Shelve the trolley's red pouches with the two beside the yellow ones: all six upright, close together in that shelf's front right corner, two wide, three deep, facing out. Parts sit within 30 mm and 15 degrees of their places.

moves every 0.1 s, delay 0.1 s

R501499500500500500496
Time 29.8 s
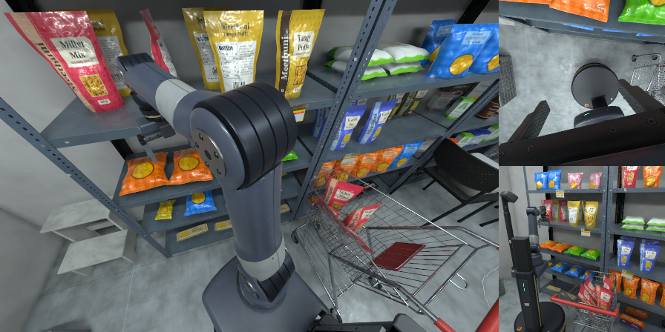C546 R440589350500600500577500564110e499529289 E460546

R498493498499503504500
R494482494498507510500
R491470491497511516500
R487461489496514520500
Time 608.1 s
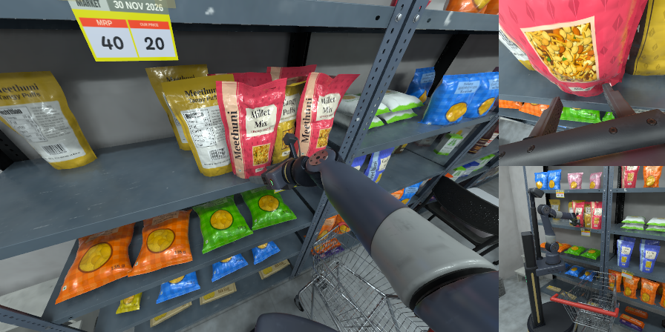C537 R506587354445557561574500567066e544530236 E513538

hold
hold
hold
hold
hold
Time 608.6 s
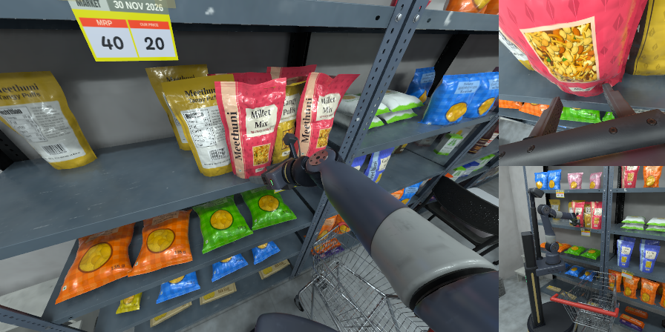C537 R506587354445557561574500567066e544530236 E513538

hold
hold
hold
hold
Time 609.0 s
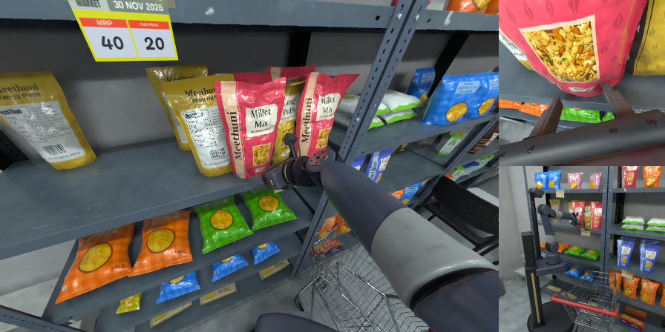C537 R506587354445557561574500567066e544530236 E513538

hold
R510496488500500500497
R519493477499500501500
R526490472499503504497
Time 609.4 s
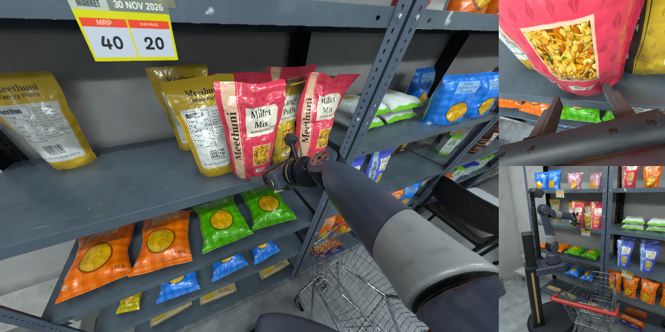C537 R508586352445557561574500567065e544530234 E513538

R530490476498507508497
R532491484496511513500
R533492493495515518497
R532494501495517521500
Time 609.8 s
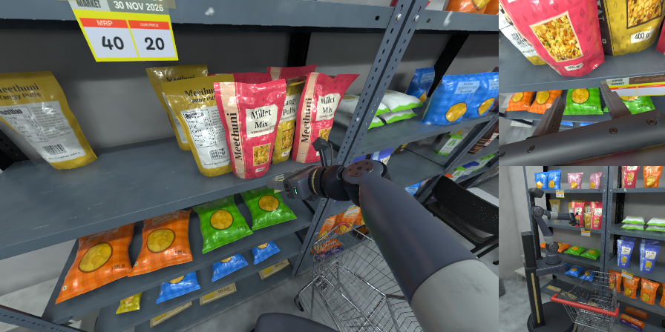C537 R520582342445553564580511559060e539533223 E513538

R530495505496517521497
R529496508496516521500
R530496510496516522497
R530497511496517522500
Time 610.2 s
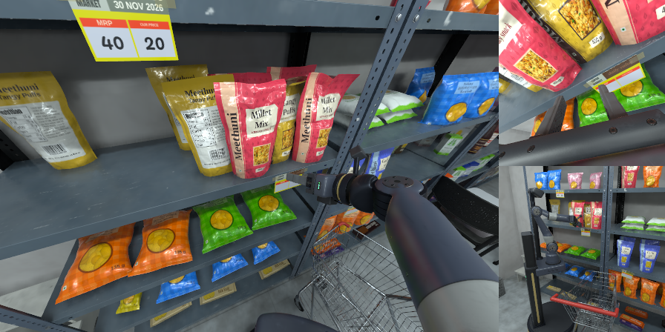C537 R534580343447540575583541537054e533533225 E513538

R530498511497517522497
R530498511497516522500
R531499512497516522497
R532499513498516522500
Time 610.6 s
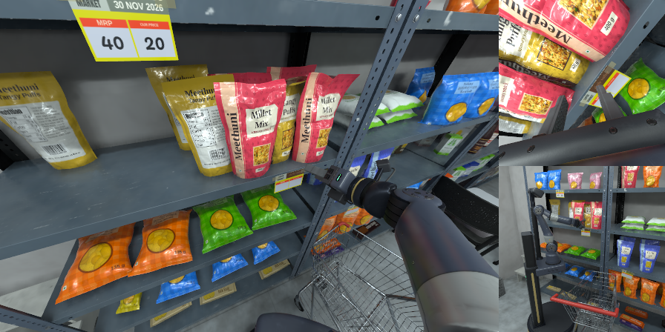C537 R547578348456528585571569514048e532531231 E513538

R532499514498515522497
R532500515498515522500
R532501516498516522497
R532501519498516523500
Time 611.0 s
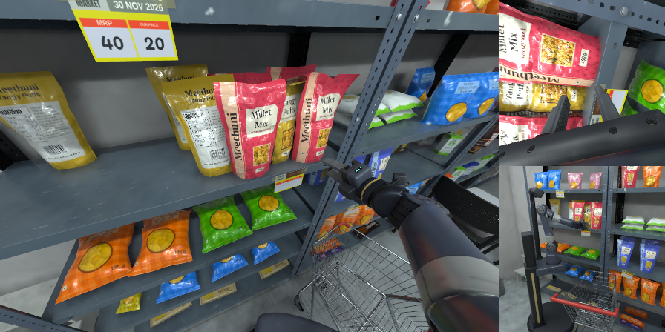C537 R561578354469519593544590497042e535530238 E513538

R531501524499515522497
R527501530499513520500
R521501535499511517497
R511500533500507510500
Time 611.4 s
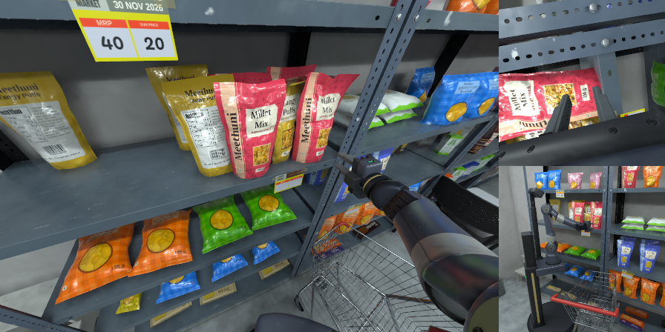C537 R574579365485514598511599488036e542529247 E513538

R502499526500503503497
R499499514
R499499504501500500497
hold
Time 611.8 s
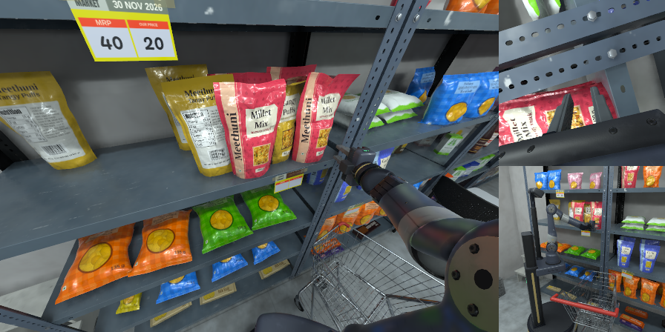C537 R576579376490513599501599487030e546529254 E513538

R500499499500500500497
hold
R500500499500500499497
R500500499
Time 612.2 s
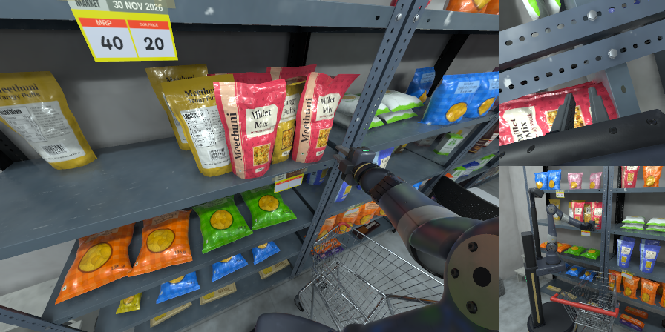C537 R576579376490513599501599487021e546529255 E513538

R500499500500500500497
hold
R501500499500500500497
hold
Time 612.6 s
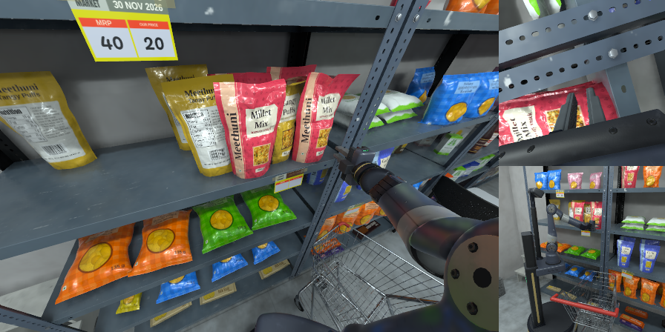C537 R576579376490513599501599487018e546529255 E513538

R500500499500500500497
hold
R500500500500500500497
hold
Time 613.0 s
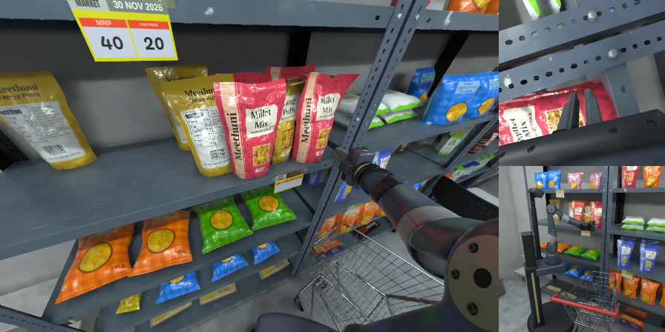C537 R576579376490513599501599487012e546529254 E513538

R501499500500500500497
hold
R500500501
R500500507
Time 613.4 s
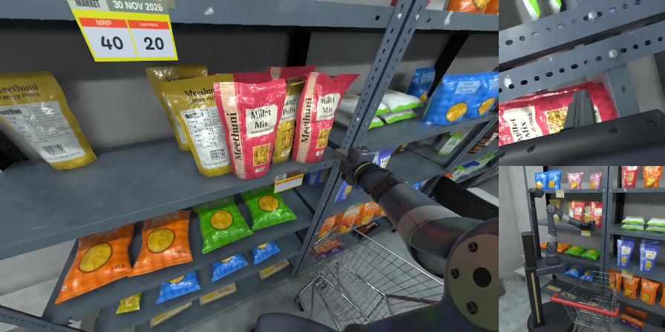C537 R576579376490513599501599487000e546529255 E513538

R499499514501500500500
R498499521
R498500525
R498500526
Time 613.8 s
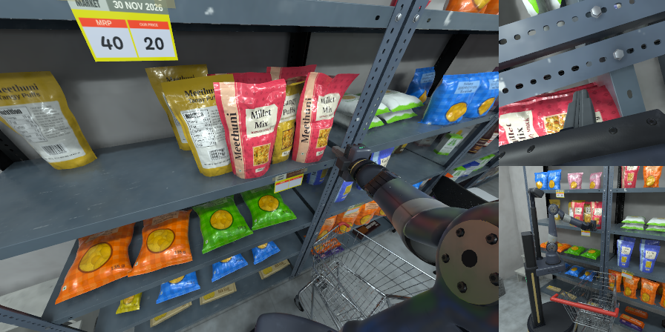C537 R576579382490512599501599488000e548530259 E513538

R498499523
R499499521
R499499517
R499500512
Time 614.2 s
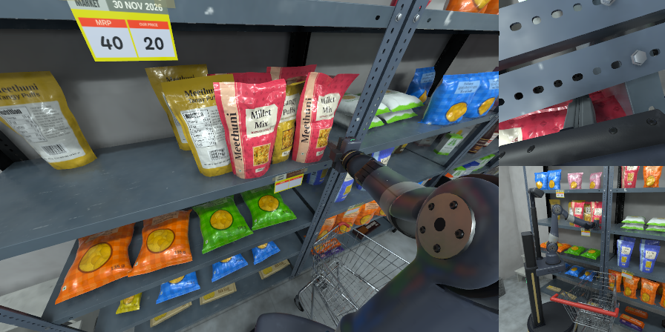C537 R575579394490512599501599488000e551531268 E513538

R499499507
R498499502
R496500498
R495500496
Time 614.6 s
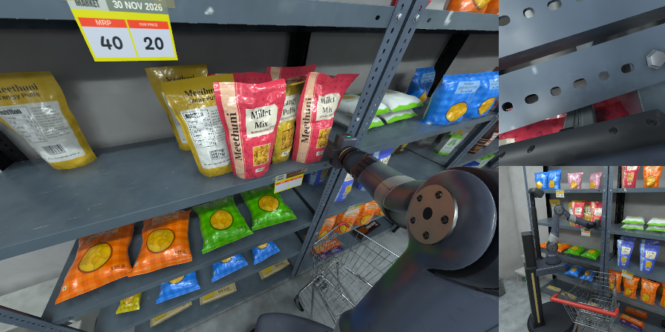C537 R574579397490512599501599488000e552532270 E513538

R495499496
R495499496
R495499496
R495499496
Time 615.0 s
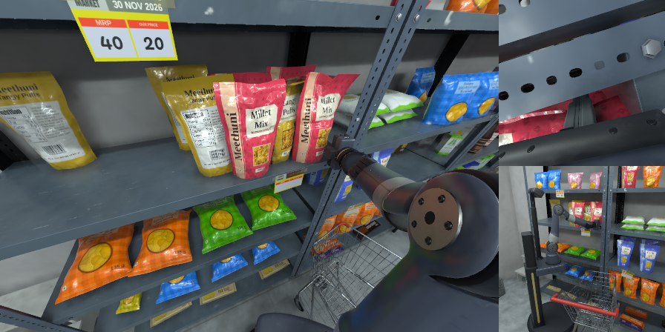C537 R571579396490512599501599488000e551531268 E513538

R496500497
R497500498
R498499498
R499499499
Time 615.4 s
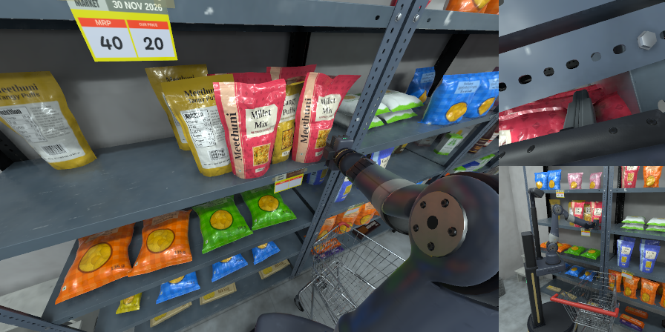C537 R570579395490512599501599488000e550531267 E513538

R501500500
R504500502
R505499502
R506499502
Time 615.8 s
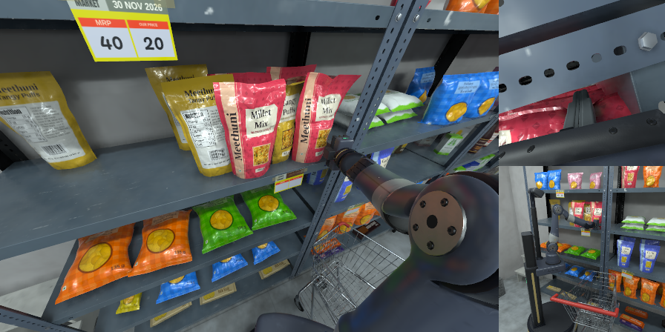C537 R571579395490512599501599488000e550531268 E513538

R505499502
R503500501
hold
hold
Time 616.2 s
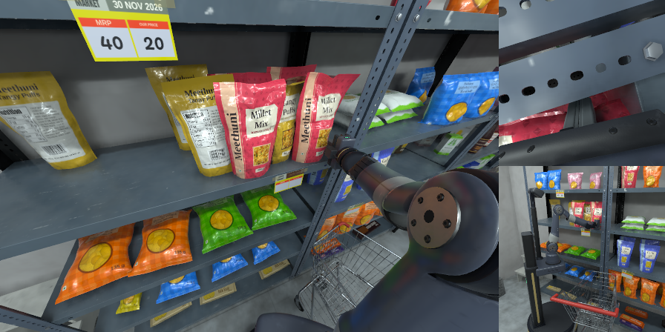C537 R573579396490512599501599488000e551531269 E513538

hold
hold
hold
hold
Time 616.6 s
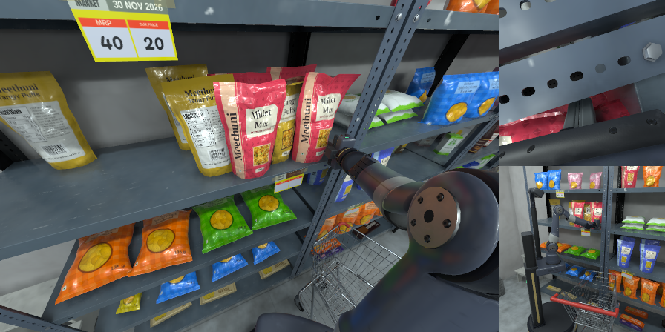C537 R573579396490512599501599488000e551531269 E513538

hold
hold
hold
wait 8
R501499486
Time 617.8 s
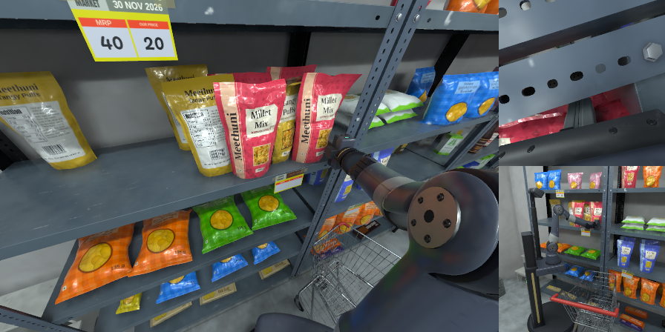C537 R573579396490512599501599488000e551531269 E513538

R503499473
R504499466
R505500467
R504500467
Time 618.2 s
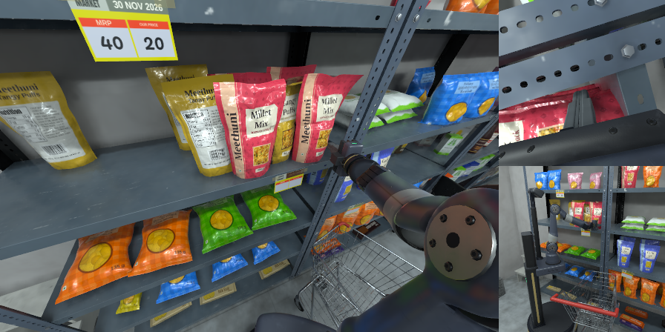C537 R574579385490512599501599488000e549530262 E513538

R505500467499501501500
R506502464498502500500
R508505461497502500540
R510507458496503500540
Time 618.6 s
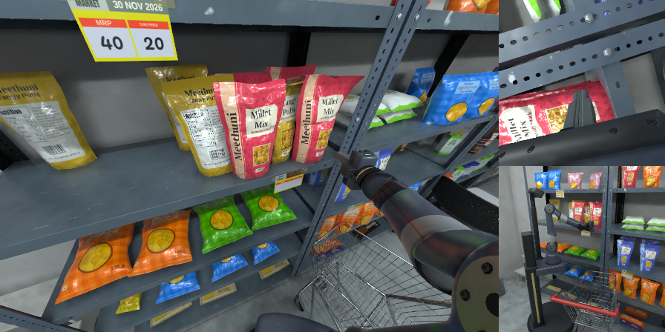C537 R576580370492514599501599486000e544529251 E513538

R511509458495503500540
R509509464496503500540
R507507473496503500540
R505504485497502500540
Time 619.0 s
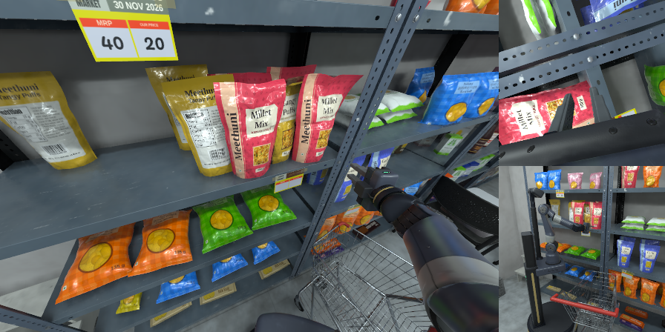C537 R581583353496519598500598481032e536530241 E513538

R502501496499501500540
R501501500500500500540
R500500500500500500540
R500500500500500500540
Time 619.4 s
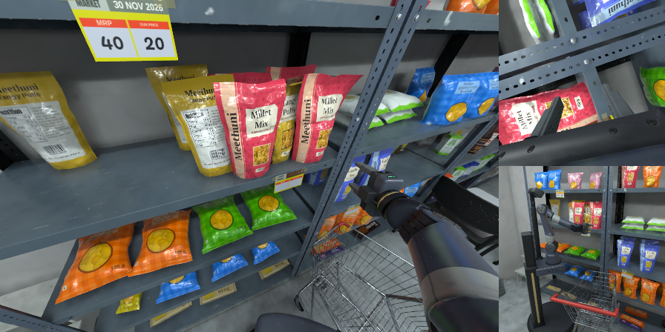C537 R581584351497521598500598479073e534530239 E513538

R500500500500500500538
hold
hold
hold
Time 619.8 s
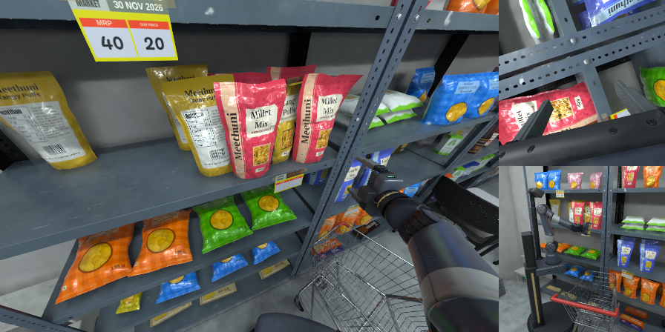C537 R581584351497521598500598479104e534530239 E513538

hold
hold
hold
hold
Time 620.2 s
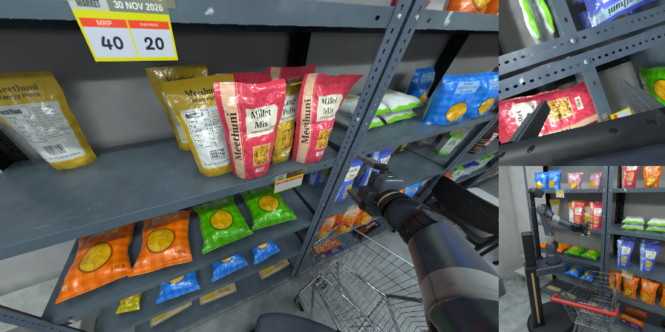C537 R581584351497521598500598479110e534530239 E513538

hold
hold
hold
hold
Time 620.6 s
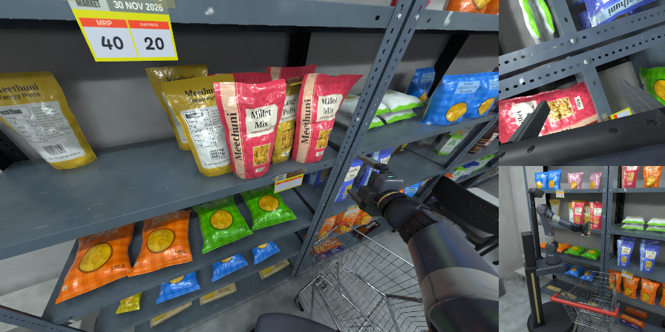C537 R581584351497521598500598479110e534530239 E513538

done
